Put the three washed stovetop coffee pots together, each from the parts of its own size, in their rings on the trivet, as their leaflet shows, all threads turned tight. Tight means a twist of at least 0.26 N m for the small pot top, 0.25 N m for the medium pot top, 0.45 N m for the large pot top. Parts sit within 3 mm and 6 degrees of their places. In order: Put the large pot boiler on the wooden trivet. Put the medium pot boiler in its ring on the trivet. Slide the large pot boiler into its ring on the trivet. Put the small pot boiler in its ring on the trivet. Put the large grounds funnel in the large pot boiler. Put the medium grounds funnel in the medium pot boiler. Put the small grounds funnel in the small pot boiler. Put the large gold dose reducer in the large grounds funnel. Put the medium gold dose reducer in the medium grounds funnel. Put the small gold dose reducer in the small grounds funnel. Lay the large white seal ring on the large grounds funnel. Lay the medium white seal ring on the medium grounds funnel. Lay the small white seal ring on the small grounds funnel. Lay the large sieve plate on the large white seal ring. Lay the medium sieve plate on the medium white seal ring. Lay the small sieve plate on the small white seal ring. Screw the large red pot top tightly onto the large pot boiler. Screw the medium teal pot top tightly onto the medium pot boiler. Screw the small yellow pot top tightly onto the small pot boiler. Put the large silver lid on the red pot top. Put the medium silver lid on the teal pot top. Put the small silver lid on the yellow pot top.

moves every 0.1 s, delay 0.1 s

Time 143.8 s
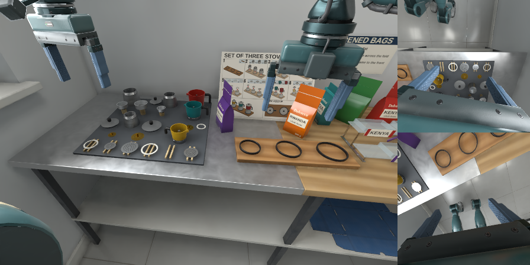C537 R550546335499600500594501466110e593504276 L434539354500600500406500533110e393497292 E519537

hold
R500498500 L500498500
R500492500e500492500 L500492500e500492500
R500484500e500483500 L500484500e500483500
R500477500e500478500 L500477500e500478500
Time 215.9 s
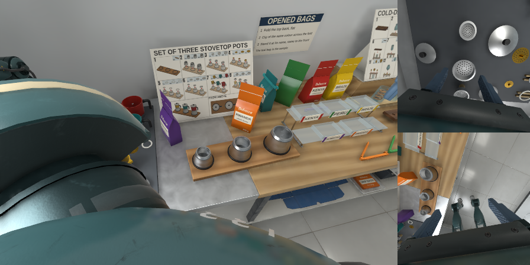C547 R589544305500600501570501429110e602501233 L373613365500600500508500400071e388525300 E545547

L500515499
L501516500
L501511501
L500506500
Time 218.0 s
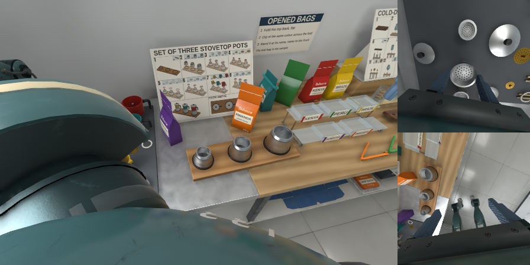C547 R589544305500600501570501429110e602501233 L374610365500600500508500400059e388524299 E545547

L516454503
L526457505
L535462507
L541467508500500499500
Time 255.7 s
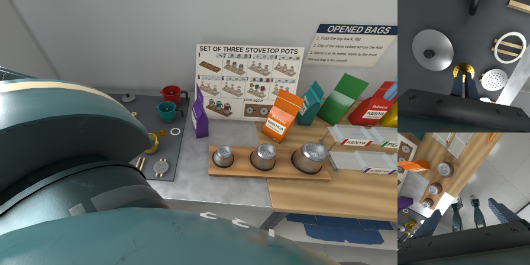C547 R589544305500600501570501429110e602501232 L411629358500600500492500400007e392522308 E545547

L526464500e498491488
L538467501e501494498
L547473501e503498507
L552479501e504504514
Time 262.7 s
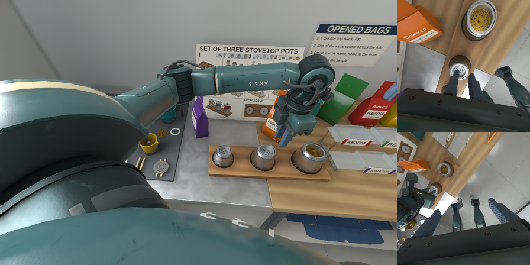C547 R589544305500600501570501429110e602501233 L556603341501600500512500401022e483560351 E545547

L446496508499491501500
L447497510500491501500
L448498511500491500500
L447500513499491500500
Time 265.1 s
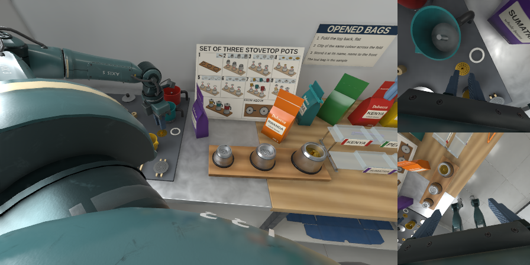C547 R589544305500600501570501429110e602501233 L461623376500600500565500424022e407537335 E545547

L498517500
L499515500
L500512500
L500508500
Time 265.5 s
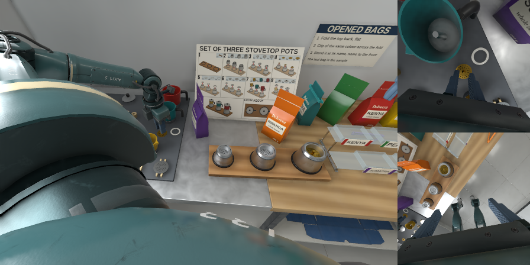C547 R589544305500600501570501429110e602501233 L460629376500600500565500424022e408538336 E545547

L500504500
hold
hold
L500500500500500500478
hold
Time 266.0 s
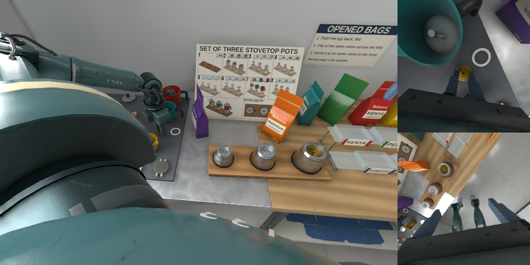C547 R589544305500600501570501429110e602501233 L460631376500600500565500424022e409539336 E545547

hold
hold
hold
hold
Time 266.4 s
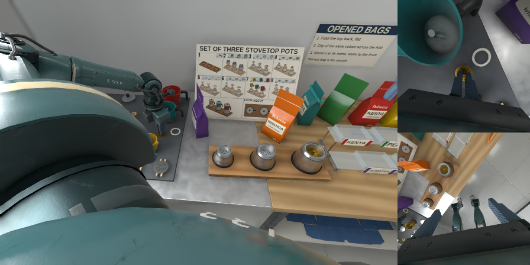C547 R589544305500600501570501429110e602501233 L460631376500600500565500424008e409539336 E545547

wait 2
L500490500
L501480498
L506469493501501500500
L513462486500502500500
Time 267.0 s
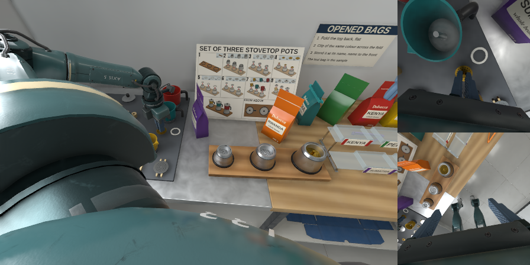C547 R589544305500600501570501429110e602501233 L461626376500600500565500424008e408538335 E545547

L522463479500504501500
L530469473499506501500
L535477470499507500500
L538482469499507500500
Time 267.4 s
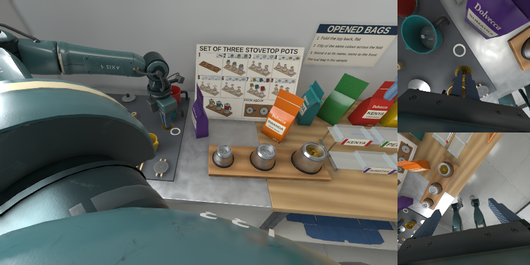C547 R589544305500600501570501429110e602501233 L471611366500600501559501419008e406535334 E545547

L542486470500507500500
L545489471500508500500
L546493474499508500500e533526524
L547495476499508500500
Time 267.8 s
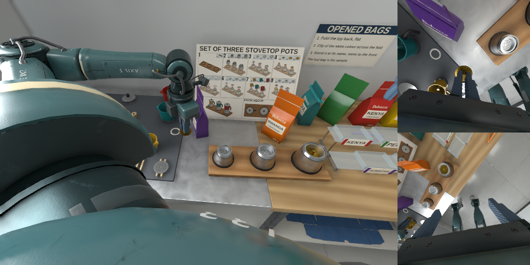C547 R589544305500600501570501429110e602501233 L489605354500600501550501413008e414543340 E545547

L549496480500508500500
L550498481500508500500
L551500485500508499500
L552502488500508499500
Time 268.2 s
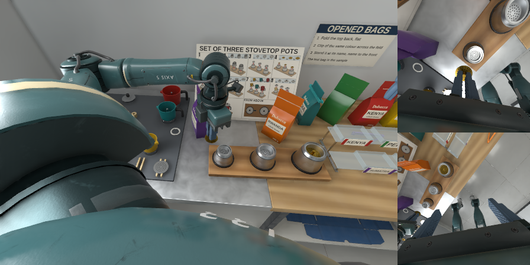C547 R589544305500600501570501429110e602501233 L510604345499600500539500408008e433554350 E545547

L552503491500508500500
L552504494500508500500
L552506497500507500500
L552507499501507499500
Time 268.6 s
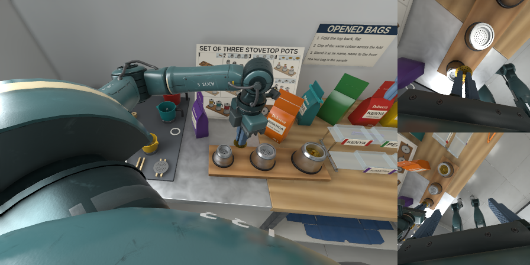C547 R589544305500600501570501429110e602501233 L536606342499600500527500404008e463563354 E545547

L545508501501507499500
L537509503500506499500
L525510503500503499500
L514509502
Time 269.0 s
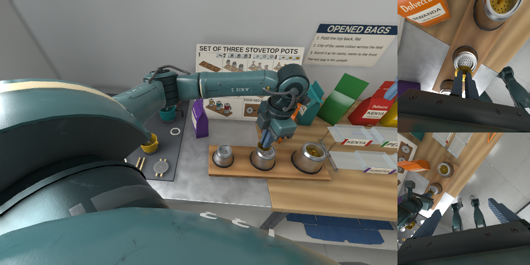C547 R589544305500600501570501429110e602501233 L551609342499600500519500402008e476564352 E545547

L505506501501501499500
L501503500500501500500
hold
hold
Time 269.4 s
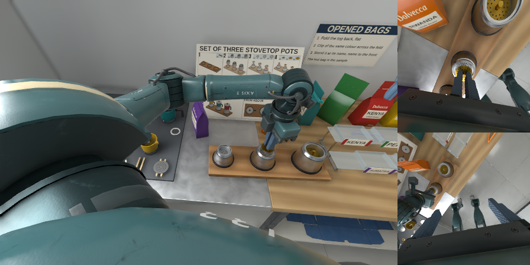C547 R589544305500600501570501429110e602501233 L553612343500600500518500402008e479565351 E545547

hold
L500502501
L500504501
L500505501
L500505500
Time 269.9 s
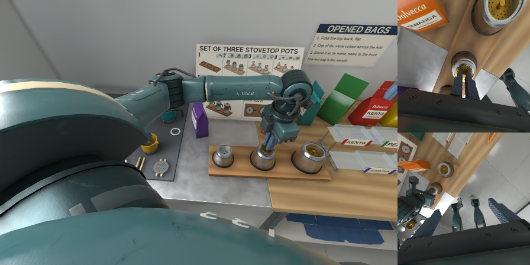C547 R589544305500600501570501429110e602501233 L553613343500600500518500402008e479565351 E545547

L500506500
L500506500
L500505500
L500505500
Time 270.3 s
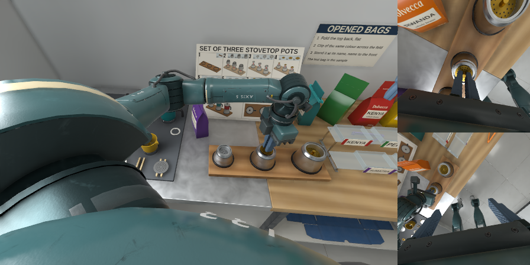C547 R589544305500600501570501429110e602501233 L553615343500600500518500402008e479566351 E545547

L500506500
L500506500
L500505500
L500505500
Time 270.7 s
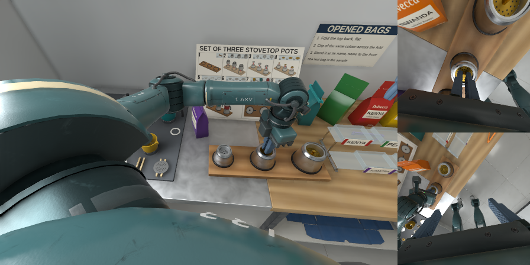C547 R589544305500600501570501429110e602501233 L553617343500600500518500402008e479567350 E545547

L500505500
L500505500500500500510
L500503500500500500506
hold
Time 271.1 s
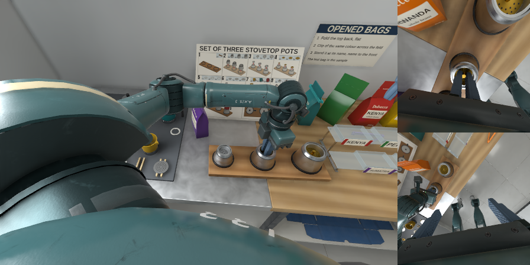C547 R589544305500600501570501429110e602501233 L553620343500600500518500402014e479568350 E545547

hold
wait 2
L500490500
L497480500
L483476502
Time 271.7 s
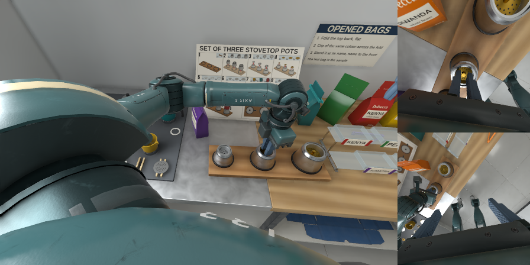C547 R589544305500600501570501429110e602501233 L553615343500600500518500402014e478566351 E545547

L466478503
L454483505
L448490505500500500509
L446494506
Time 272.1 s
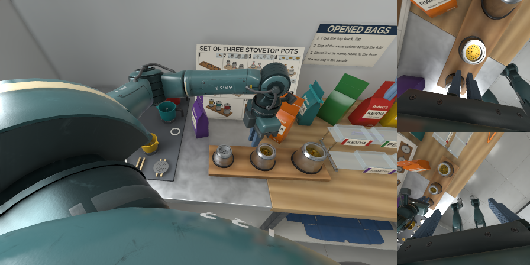C547 R589544305500600501570501429110e602501233 L535608345500600501518501402014e461562354 E545547

L445497506
L446498505
L446499506
L445500506
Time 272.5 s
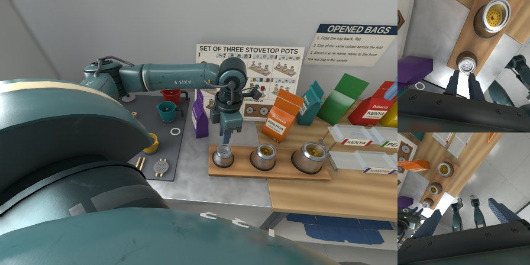C547 R589544305500600501570501429110e602501233 L515607347500600501518501402023e443558352 E545547

L445501506
L445501506
L446502506
L446503506
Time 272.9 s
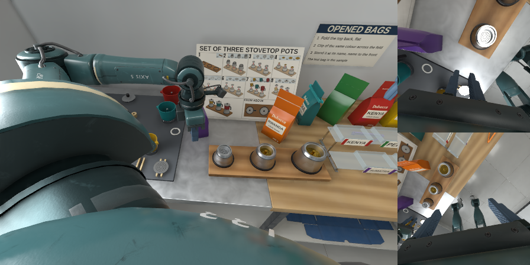C547 R589544305500600501570501429110e602501233 L491607349500600500518500402023e419547344 E545547

L445503506
L446503506
L446504506
L446504506e479469463
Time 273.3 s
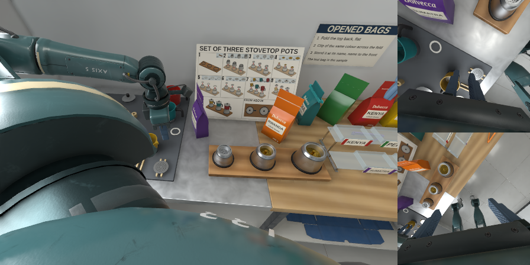C547 R589544305500600501570501429110e602501233 L465609352500600500518500402023e400526325 E545547

L446504506
L445505506
L445505506501500501500
L446505506
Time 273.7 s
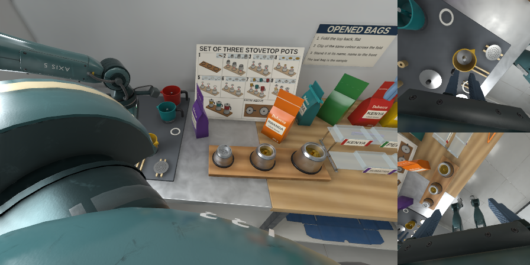C547 R589544305500600501570501429110e602501233 L442611354500600500518500402023e395516311 E545547

L446506506e494491478
L445507506e494496481
L446507506e495499485
L446508506e496502489
